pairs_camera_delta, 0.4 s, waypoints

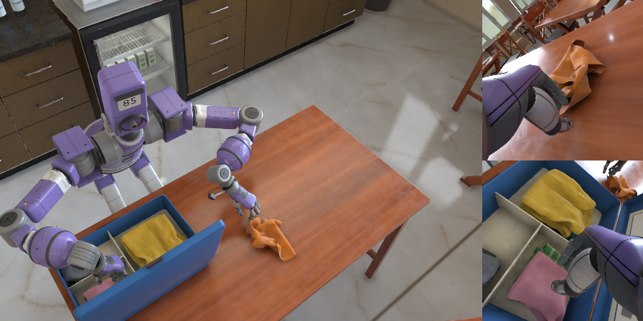R -442 387 1429, -30 75 58, 74 -20 64, 30, tips 15 24 124, 21 69 125, 4 69 125, -13 70 122. L 19 215 1717, 5 67 74, -93 -23 27, 24, tips 15 -27 124, 21 -66 125, 4 -66 125, -13 -67 122. Base. Camera 1486, 3 -64 -77

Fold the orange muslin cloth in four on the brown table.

R: position x=+0 y=+0 z=+0 thumb thumb_x=+0 thumb_y=+0 thumb_z=+0 index index_x=+0 index_y=+0 index_z=+0 middle middle_x=+0 middle_y=+0 middle_z=-1 ring ring_x=+0 ring_y=+0 ring_z=+0 | L: position x=+6 y=+10 z=+9 rotation rx=+0.1 ry=-0.3 rz=-0.4 grip=-1 thumb thumb_x=+0 thumb_y=+0 thumb_z=+0 index index_x=+0 index_y=-1 index_z=+0 middle middle_x=+0 middle_y=+0 middle_z=+0 ring ring_x=+0 ring_y=-1 ring_z=+0 | base forward=+0 left=+0 turn_left=+0.0
